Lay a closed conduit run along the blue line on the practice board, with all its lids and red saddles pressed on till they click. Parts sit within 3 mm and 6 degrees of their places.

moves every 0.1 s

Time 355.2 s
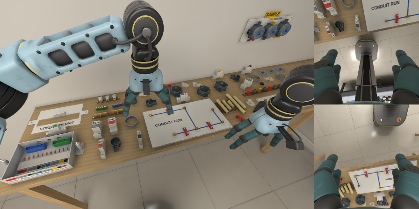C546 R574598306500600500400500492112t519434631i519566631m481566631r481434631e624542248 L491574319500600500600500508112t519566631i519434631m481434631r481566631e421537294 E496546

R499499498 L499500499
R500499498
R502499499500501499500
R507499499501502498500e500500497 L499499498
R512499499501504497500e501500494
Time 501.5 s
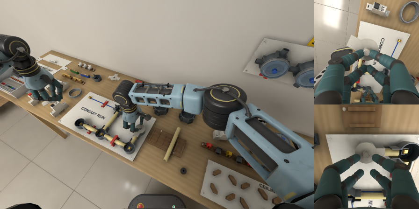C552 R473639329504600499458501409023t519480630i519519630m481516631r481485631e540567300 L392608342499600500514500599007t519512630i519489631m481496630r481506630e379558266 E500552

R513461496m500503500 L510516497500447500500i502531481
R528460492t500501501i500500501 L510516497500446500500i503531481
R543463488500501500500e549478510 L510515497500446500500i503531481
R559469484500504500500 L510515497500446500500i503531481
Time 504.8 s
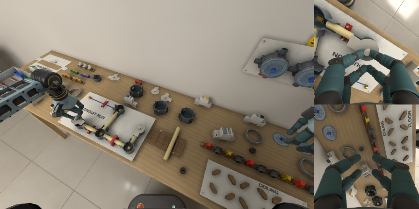C552 R608601294500600500432500427022t519481631i519519631m481519631r481481631e624553219 L400636340500600499400500492007t518512630i519489631m481496630r481506630e381568267 E500552

Li503531481
Li503531481
L500499499t501481491i503530481
Li503530481
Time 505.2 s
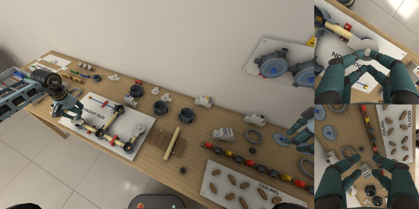C552 R608601294500600500432500427022t519481631i519519631m481519631r481481631e624553219 L400636340500600499400500492007t517512630i519489630m481496630r481506630e381568267 E500552

Li503530481
L500503500499498500500i503530481
L500508501497496499500i503530481
L500512501497496499500i503530481
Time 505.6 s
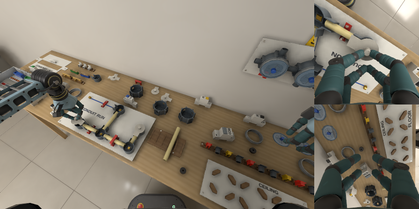C552 R608601294500600500432500427022t519481631i519519631m481519631r481481631e624553219 L400637340500600498401500490007t518512630i519489630m481496630r481506630e381568268 E500552

L501513500498497499500i503530481
L500512499i503530481
L500511499i503530481
L500508499i503530481
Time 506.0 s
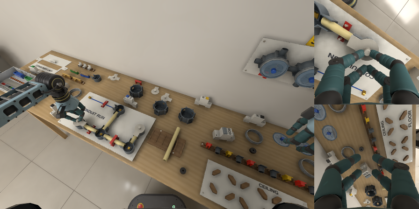C552 R608601294500600500432500427022t519481631i519519631m481519631r481481631e624553219 L400641340501600496401501487007t518512630i519489630m481496630r481506630e383570269 E500552

Li503530481
Li503530481
Li503530481
Li503530481
Li503530481
L500501499i503530481
L500504499i503530481
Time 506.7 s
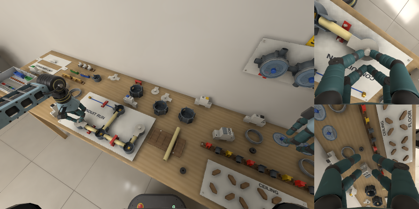C552 R608601294500600500432500427022t519481631i519519631m481519631r481481631e624553219 L400642340501600496401501487007t518512630i519489630m481496630r481506630e383570269 E500552

L500507499i503530481
L500509499i503530481
L499511499i503530481
L499513499i503530481
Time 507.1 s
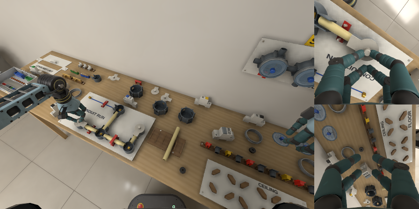C552 R608601294500600500432500427022t519481631i519519631m481519631r481481631e624553220 L400643341501600496401501487006t518512630i519489630m481496630r481506630e383571271 E500552

L499514499t500480490i500529483
R497499501
L499512499
L499509499
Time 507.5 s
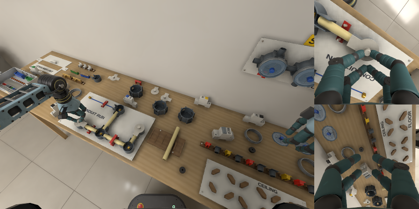C552 R607601294500600500432500427022t519481631i519519631m481519631r481481631e623553220 L400643341501600496401501487006t518512630i519490630m481496630r481506630e383571271 E500552

L499506499
L499503499
L499501499
L499500499
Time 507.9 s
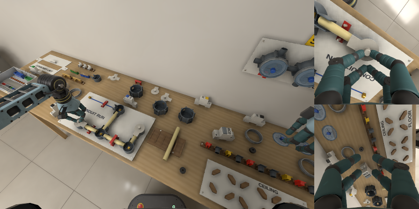C552 R607601294500600500432500427022t519481631i519519631m481519631r481481631e624553220 L400643341501600496401501487006t518512630i519489630m481496630r481506630e383571270 E500552

hold
hold
R514504494500507500500 L500500499t500482492i500527485m500526483r500475484
R530509490500514500500 L500499499t500492497i500513495m500512494r500488494
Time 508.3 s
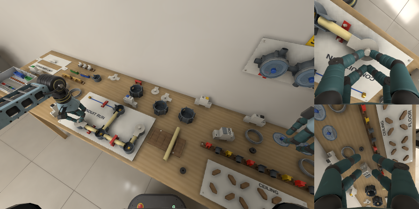C552 R608601294500600500431500428022t519481631i519519631m481519631r481481631e624553219 L400643340501600496401501487006t518512630i519489630m481496630r481506630e383571269 E500552

R548515485500523500500e494502481 Lt500501500i500499500m500499500r500501500
R560518482500528499500e493503480 L500498499t500502500i500498500m500497500r500503500e500497502
R567520479500531499500e494502484 L500490499t500504500i500496500m500496500r500504500
R570521478500533499500e495500487 L500480498t500513500i500487500m500482500r500516500
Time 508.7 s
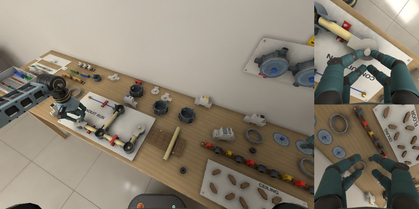C552 R624605290499600500415500447022t519481631i519519631m481519631r481481631e622553212 L400642340501600496401501487012t518515630i519487631m481493631r481508630e383570269 E500552

R572522477500533499500e497502493 L499469495t500522500i500478499m500474500r500524500
R572522477500534499500 L498460491500501500500t500515500i500483500r500521500
R572521478500534499500 L495455482500504500500r500513500
R571522478500534498500 L492455471500510500500m500494500
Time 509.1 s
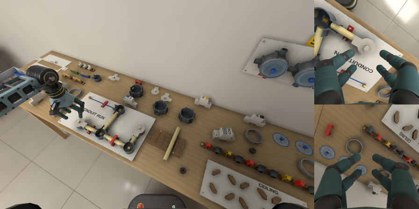C552 R650614282499600500401499488022t519481631i519519631m481519631r481481631e621554211 L400630338501600497401501489049t518533631i519468631m481469631r481531631e380565266 E500552

R570522478500536498500 L489458460500525500500
R568522479500537498500 L486462450501540500500
R561522481499534498500e508504529 L484464441501549500500
R553523484499528498500 L482465433501551500500t500500501
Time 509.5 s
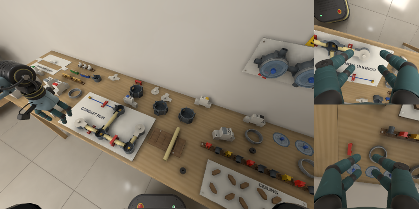C552 R673622275499600500404499529022t519481631i519519631m481519631r481481631e624554219 L396616323499600499403500525050t518533630i519467631m481467631r481533631e373556251 E500552

R541525488500518498500 L481464429500550499500
R531526491 L481465428500548499500
R519519494500504498500 L483470436500543499500
L486476448500535499500e511477442
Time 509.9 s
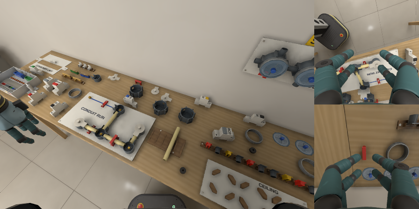C552 R685630272499600500410499543022t519481631i519519631m481519631r481481631e626555229 L390604301499600501431499572050t518534631i519467631m481467631r481533631e372543226 E500552

L491485467499523499500e509487465
L495493483e505495484
Le501500494
hold
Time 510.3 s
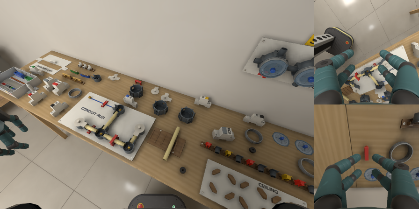C552 R686631272500600500410500544022t519481631i519519631m481519631r481481631e626555230 L388601292500600500447500585050t518533631i519467631m481467631r481533631e374540217 E500552

hold
hold
hold
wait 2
L498500500
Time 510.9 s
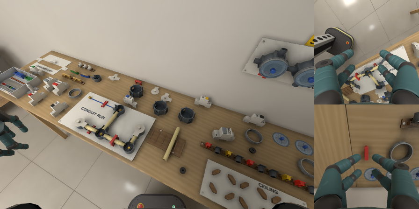C552 R686631272500600500410500544022t519481631i519519631m481519631r481481631e626555230 L388601292500600500447500585050t518533631i519467631m481467631r481533631e374540217 E500552

hold
hold
hold
R500515500
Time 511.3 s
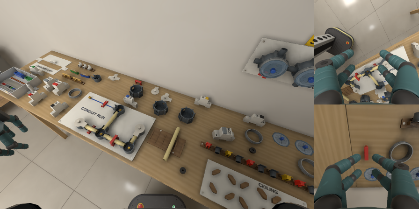C552 R686631272500600500410500544022t519481631i519519631m481519631r481481631e626555230 L387601292500600500447500585050t518533631i519467631m481467631r481533631e374540217 E500552

R500530500501499500500
R500539500
R501539500
R501533500
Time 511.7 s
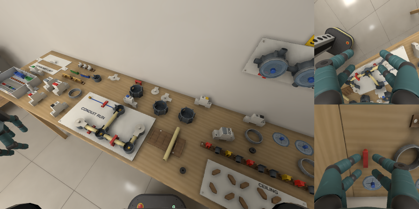C552 R686644272500600500410499543022t519481631i519519631m481519631r481481631e626556236 L387601292500600500447500585050t518533631i519467631m481467631r481533631e374540217 E500552

R501525499
R501515499
R500507499
hold
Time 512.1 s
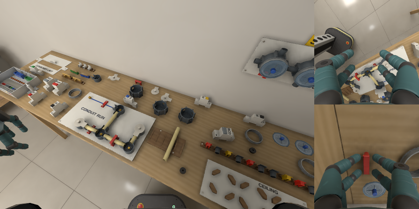C552 R686650272500600500410500543022t519481631i519519631m481519631r481481631e625557244 L387601292500600500447500585050t518533631i519467631m481467631r481533631e374540217 E500552

hold
hold
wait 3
R498499500
hold
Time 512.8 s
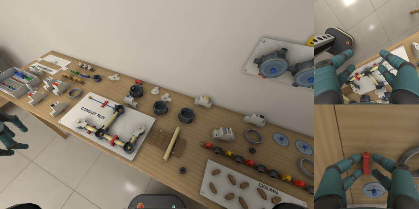C552 R686650272500600500410500543022t519481631i519519631m481519631r481481631e625557244 L387601292500600500447500585050t518533631i519467631m481467631r481533631e374540217 E500552

hold
hold
hold
R500500499t500506500i500494500m500496501r500504501
Rr500504501
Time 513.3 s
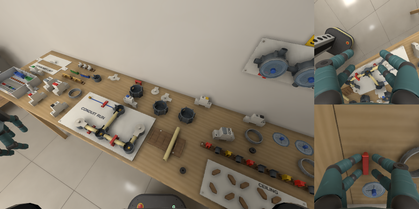C552 R686650272500600501410500543016t519484631i519516631m481517631r481483631e626557243 L387601292500600500447500585050t518533631i519467631m481467631r481533631e374540217 E500552

Rt500506500i500494500m500496500r500505500
Rt500506500i500494500m500494500r500506500
Rt500501500i500499500m500494500r500506500
Rr500506500
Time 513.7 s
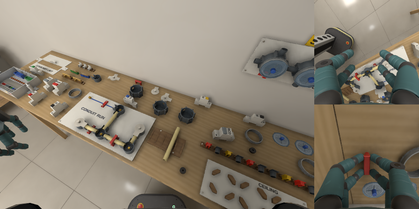C552 R686650272500600500410500543011t519487632i519514632m481513632r481487632e626557244 L387601292500600500447500585050t518533631i519467631m481467631r481533631e374540217 E500552

Rt499507497i500489495m500492496r500509496
Rt499514494i500480491m500483492r500517491
Rt500518491i500473486m500476486r500524486
Rt500517492i500474487
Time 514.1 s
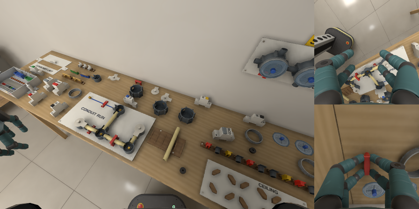C552 R686650272500600500410500543007t519489631i519513631m481512631r481489631e625557244 L387601292500600500447500585050t518533631i519467631m481467631r481533631e374540217 E500552

R499495499
R499486499t500516493i500475487m500477488
R498475499
R498467499e502493471
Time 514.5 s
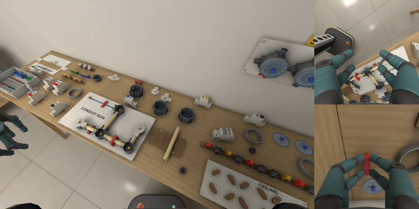C552 R686645272500600500410500543007t519489631i519512631m481512631r481489631e626556239 L387601292500600500447500585050t518533631i519467631m481467631r481533631e374540217 E500552

R492460499500500500500e501492464
R482452499
R472452499500496500500
R463459499500490500500
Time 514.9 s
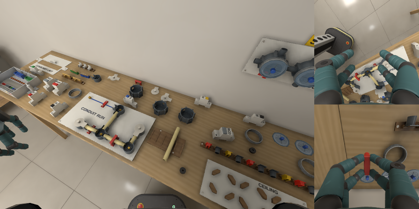C552 R679631272500600501409500541007t519489631i519512631m481512631r481489631e625553225 L387601292500600500447500585050t518533631i519467631m481467631r481533631e374540217 E500552

R454472499500479500500
R444484499500467500500
R435492500500459501500e486495462
R426497500500458501500e485495465
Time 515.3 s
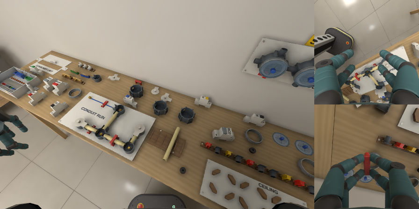C552 R664625272501600500401501512007t519489631i519512631m481512631r481489631e621551211 L387601292500600500447500585050t518533631i519467631m481467631r481533631e374540218 E500552

R420499500500459502500e485497468
R417500499499460502500
R416501500499461502500
R416501500499461502500e491492484
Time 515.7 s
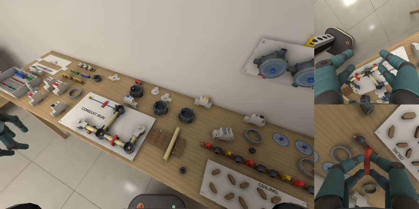C552 R635625273502600500408501461007t519489631i519512631m481512631r481489631e617549202 L387601292500600500447500585050t518533631i519467631m481467631r481533631e374540218 E500552

R416501501500460502500e494495491
R416501504500459502500e500496501 L500500500
R420501514499457502500e511501518
R428500530499455502500
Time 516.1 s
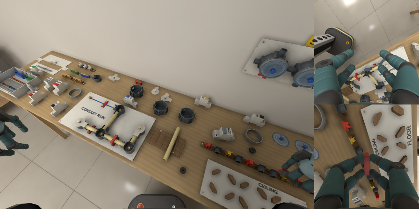C552 R608625276501600500436501424007t519489631i519512631m481512631r481489631e617548202 L388601293500600500447500585050t518533631i519467631m481467631r481533631e374540218 E500552

R434501543499456502500
R437501550499460502500
R434501548499465502500
R430501542500469502500
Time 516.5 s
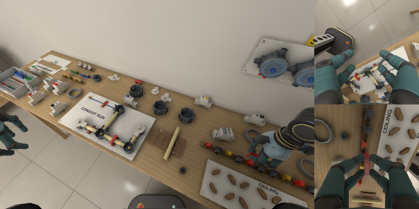C552 R587625291501600500475500403007t519489631i519512631m481512631r481489631e625550225 L387601292500600500447500585050t518533631i519467631m481467631r481533631e374540217 E500552

R424500532500472501500
R421500523500474501500
R419500514500475501500e483509585
R418501505500476501500e474509582
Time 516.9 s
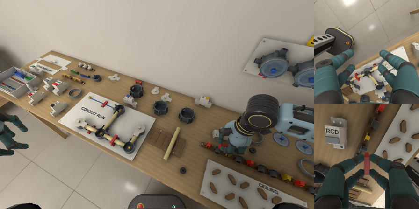C552 R561625299501600500505500400007t519489631i519512631m481512631r481489631e624555254 L387601292500600500447500585050t518533631i519467631m481467631r481533631e374540217 E500552

R418501494500476501500e464508579
R419501485500476501500
R421500475499475502500
R424500466499473501500t500515493i499475487m499476487r499522488
